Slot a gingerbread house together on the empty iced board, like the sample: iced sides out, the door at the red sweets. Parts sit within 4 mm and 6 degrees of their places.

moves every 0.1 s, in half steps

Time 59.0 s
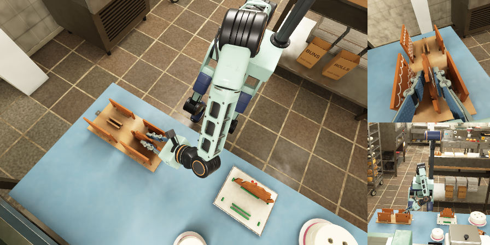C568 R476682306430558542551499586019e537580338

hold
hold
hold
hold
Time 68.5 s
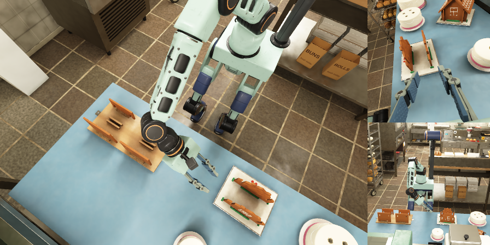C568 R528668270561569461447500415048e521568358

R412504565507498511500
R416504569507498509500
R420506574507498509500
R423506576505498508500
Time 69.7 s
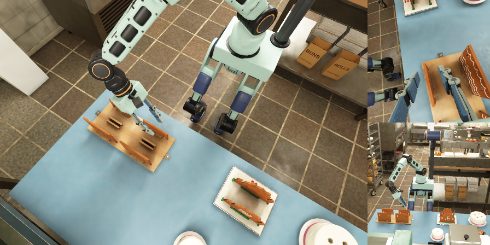C568 R480672320544586474449500414048e512563375

R468536547507500509500
R495538518
R508530499
hold
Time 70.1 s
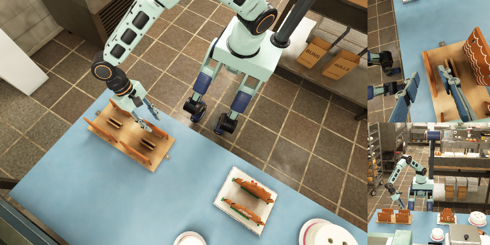C568 R478679324542587476449501414048e510565375

hold
hold
R500500500
R502504498500500500477
R511516493
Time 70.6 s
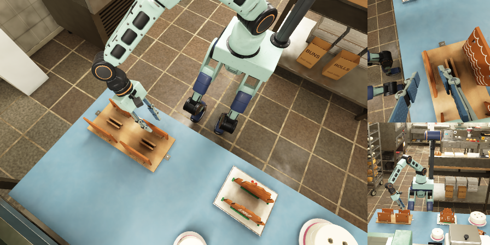C568 R478679324542587476449501414047e510565375

R517526487
R519532486500500502500
R519534488
R515530491
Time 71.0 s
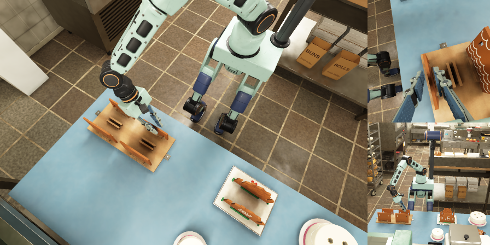C568 R482686321541588476449500414025e510567373

R510524495
R506512497
hold
hold
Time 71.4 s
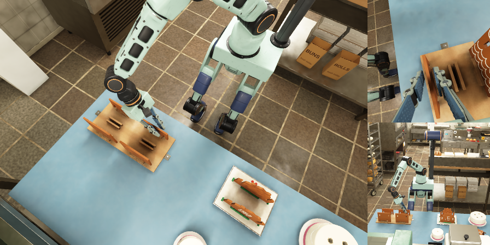C568 R484689321541588476449500414025e510568372

R498500500500498500475
hold
hold
hold
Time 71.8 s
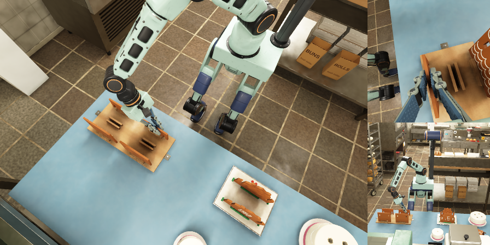C568 R483689321542588476450500414007e509569372

hold
hold
R502496500
R500482500
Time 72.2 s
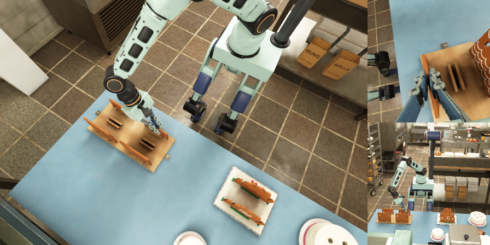C568 R483689321542588476450500414006e510568372

R500466500
R500454500
R500450500
R500450500
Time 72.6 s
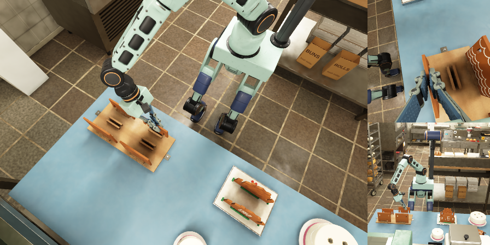C568 R483680321541588476449500414006e513564374

R500456500
R500476500
hold
hold
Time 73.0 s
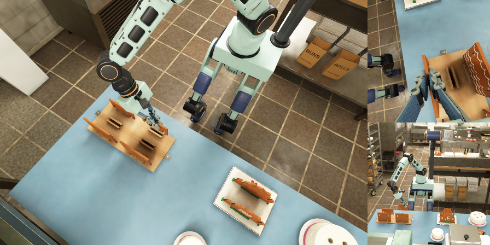C568 R483674321541588476450500414006e515561375

R500500500
hold
R505488488496506502500
R513470467490512505500
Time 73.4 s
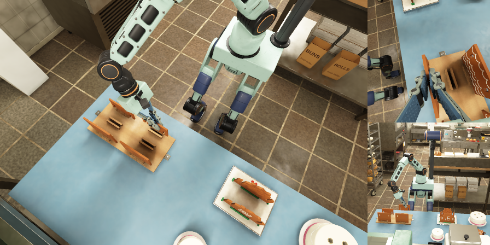C568 R484672319540587473447498415006e516560375

R523450444483518507500
R530440426477522508500
R533438416477526508500
R536440411479530506500
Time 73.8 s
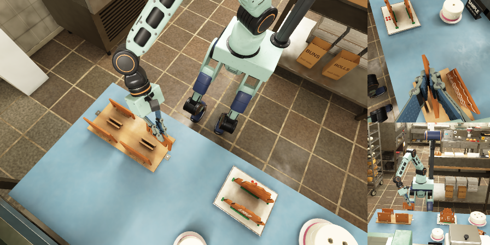C568 R491660302528584453434482427006e525551379

R538448405482532504500
R538458405484532505500
R540464403486534503500
R543470399488536501500
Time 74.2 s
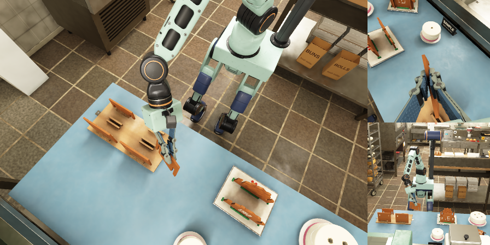C568 R498652284515579441420474446006e535545378

R548474402490536499500
R556476406490536499500
R567476415488536497500
R579476422488536495500
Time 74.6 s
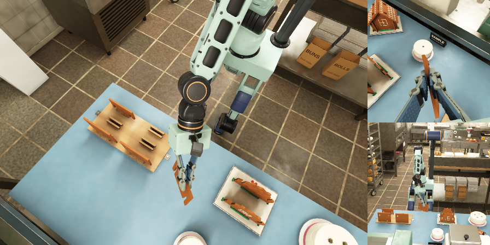C568 R512646262497574432407472474006e545543374

R590478437488534495500
R598478452486530495500
R605478465485528493500
R607480473487526491500
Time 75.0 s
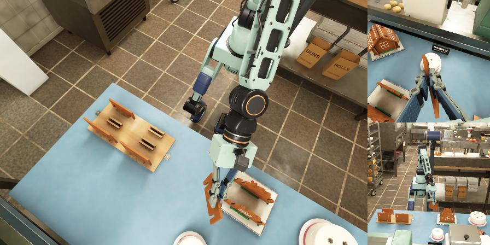C568 R534641253484567428403476499006e555541372

R606488475489526489500
R608496475493528487500
R604506477499530486500
R600516480505530484500
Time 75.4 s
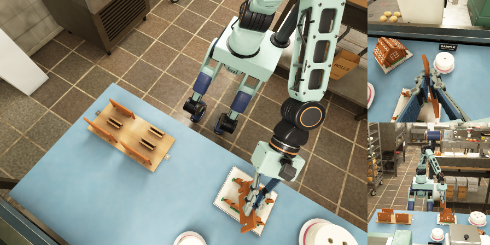C568 R557641247474567430403485521006e565542368

R590528483512530481500
R577538486516528479500
R567542490518524479500
R563544489520524478500
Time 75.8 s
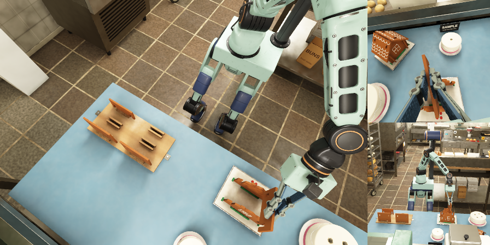C568 R573649245472579445408495540006e568549357

R557548491520524480500
R551558492520522482500
R539558493513514487500
R518550496505506492500
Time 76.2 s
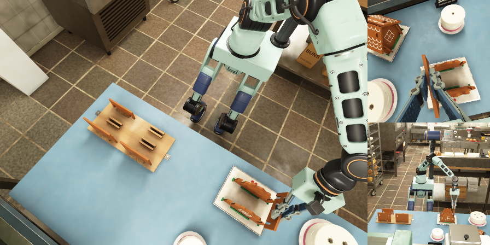C568 R583661243474588459414499552006e569559344

R504532500500502496500
R500514502
hold
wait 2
R498502500
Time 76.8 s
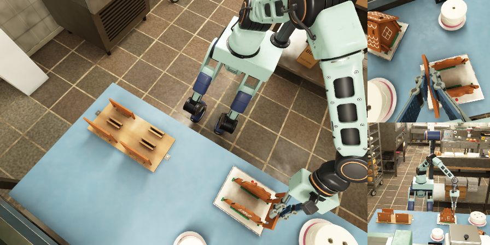C568 R583664243475588459415500552006e570561343

R498506500502500502500
R496510500
R498512498
R498512498
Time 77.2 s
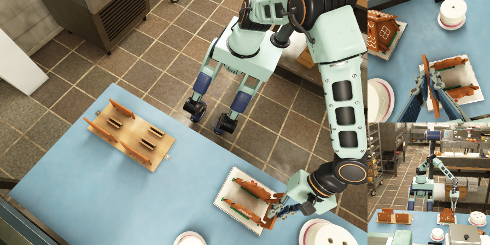C568 R583666243474588460415499552006e570562342

R500512500
R500510500
R500510500
R500512500
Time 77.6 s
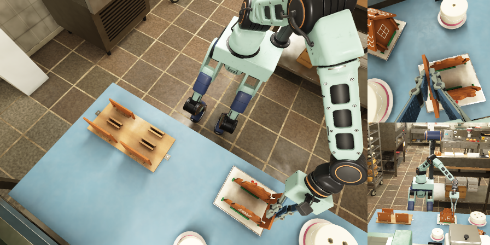C568 R582669243474588460415499552006e570563341

R500512502
R502510500
R502510500
R500512500
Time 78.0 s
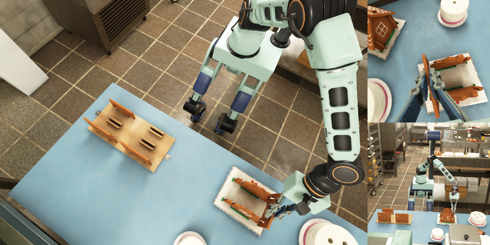C568 R583671243474588460415499552006e570564340

R498512500
R500512500
R500512500
R500512500
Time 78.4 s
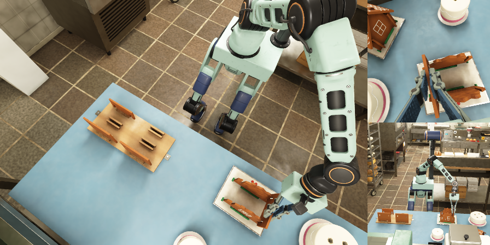C568 R583674243474588460415499552006e571565339

R498510500
R500510502
R500508502
R500504500
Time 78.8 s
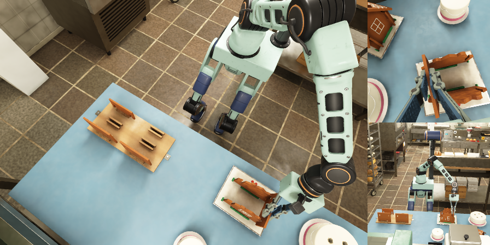C568 R582676243474588460415499552006e571566339

hold
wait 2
R500502500
R502504500502500500500
R502506500
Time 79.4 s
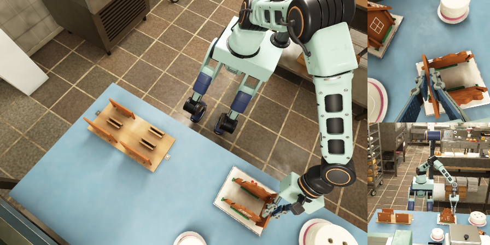C568 R583676243474588460415499552006e571566338

R500508500
R500512500
R500512500
R500512500
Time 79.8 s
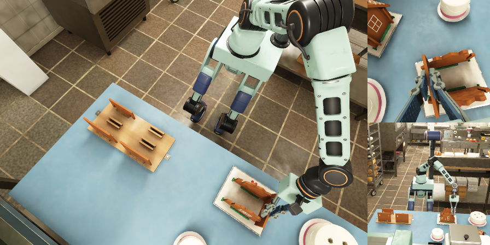C568 R583679243474588461415499552006e571568337

R500510500
R500510500
R500510500
R500512500
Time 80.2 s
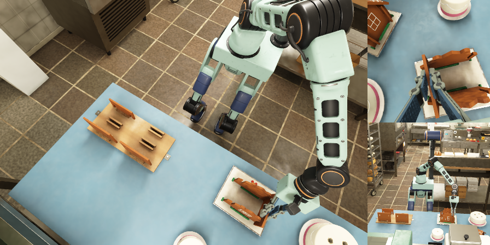C568 R583681243474588461415499552006e571569337

R500512500
R500512500
R500512500
R500510500
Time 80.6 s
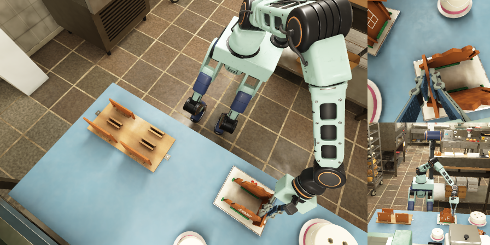C568 R583684243474588461415499552006e572570336

R500510500
R500510500
R500512500
R500512500
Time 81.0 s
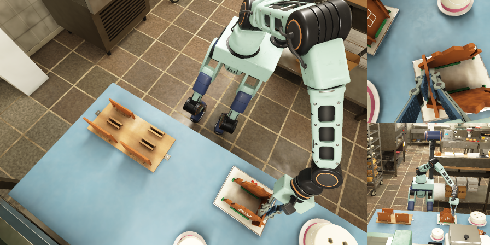C568 R583686243474588461415499552006e572571335

R500512502
R500510502
R500510500
hold
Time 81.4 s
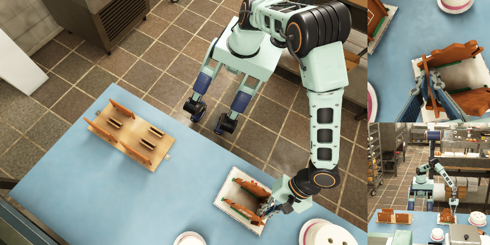C568 R583688243474588460415499552006e573572334

R500500500
hold
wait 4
R500500500500500500516
hold
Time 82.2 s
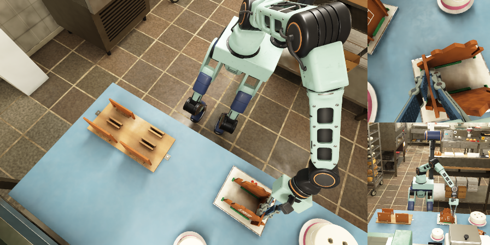C568 R583688243474588460415499552011e573572334

hold
hold
R500500500500500500526
R505482506
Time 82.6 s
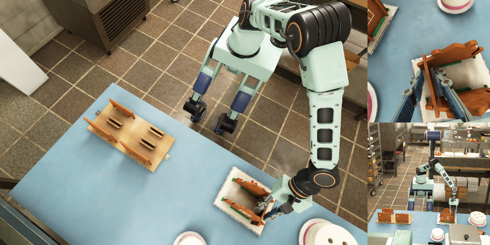C568 R583688243474588461415499552033e573572334

R512458519
R520432530
R523416538
R503410534500506500500
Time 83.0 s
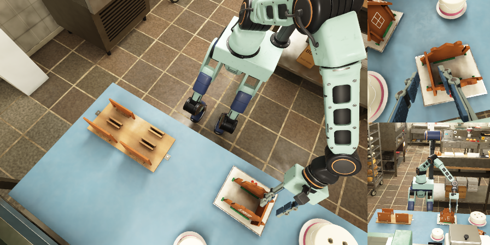C568 R587673250474588460415499552048e573563341

R471410530500514500500
R438426519502522500500
R415444513502526500500
R399468510502528500500
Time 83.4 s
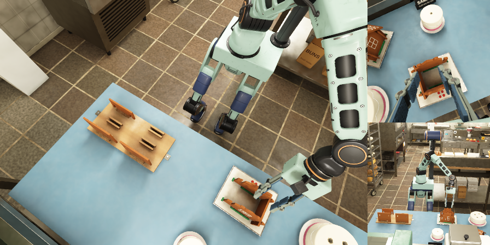C568 R575659254469588464423499564048e568554350

R393486509500528500500
R391494509500528500500
R391496509500526502500
R393498511500526502500
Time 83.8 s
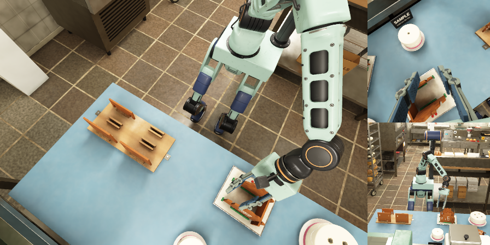C568 R549657256462588472439499579048e562553352

R392500515500528500500
R392500521500528500500
R393500529500530502500
R400500540500530502500
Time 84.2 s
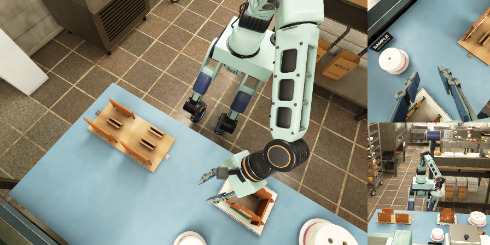C568 R526657261456588481458499591048e555554352

R404502548500530500500
R409502557500530500500
R412502563500530502500
R418502571500530502500
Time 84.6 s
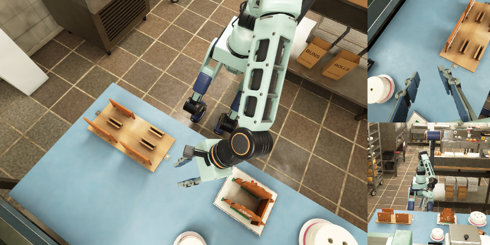C568 R506657274453588491480499598048e550553355

R425506578502530500500
R427506580502530500500
R429506582500530500500
R431508583500528500500
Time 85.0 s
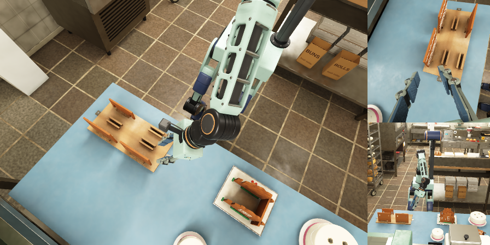C568 R490659292452588501502499600048e546550361

R431510583500526500500
R431514583500526500500
R431516585502526500500
R431518581502526502500
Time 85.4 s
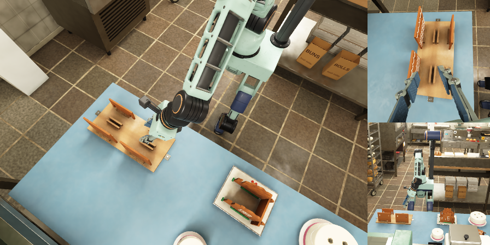C568 R475662310453588511522499598048e542549365

R433520581500524502500
R433524581500524500500
R433524581500522500500
R431526581500522500500
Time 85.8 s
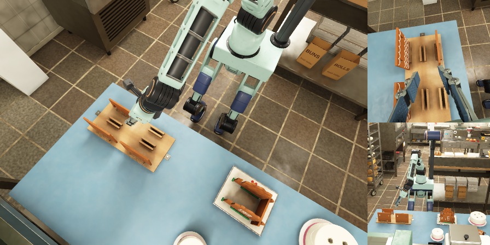C568 R460667328456588519539499592048e535551367

R433526581500522500500
R436532573500518502500
R443542561500514502500
R456546544500510500500
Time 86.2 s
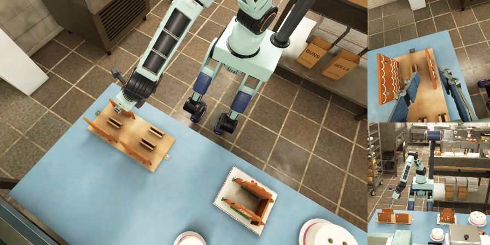C568 R447675342459588525550500586048e527555369

R472540526
R487524509
R496508504
hold
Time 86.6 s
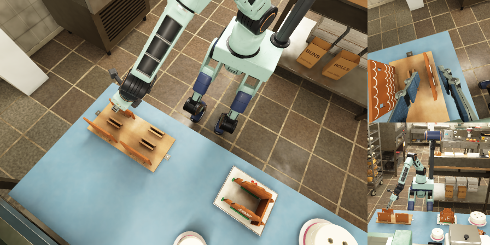C568 R444679344459588525551500586048e523558368

R500500500
R500500500500500500477
R496510504
R487524507e491516487
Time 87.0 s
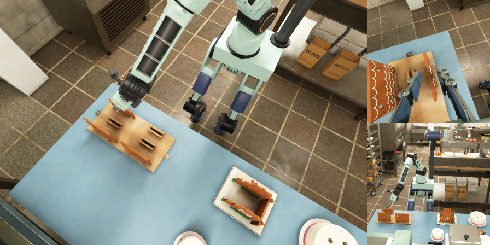C568 R443681345459588525551500586032e523559368

R483534511502500500500
R485534509
R485530509
R487524509
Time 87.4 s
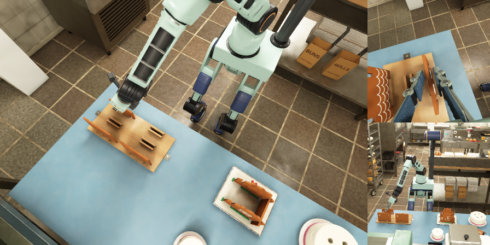C568 R440687347459587526551499586025e519564365

R494514505
hold
hold
R500502500500500500475
hold
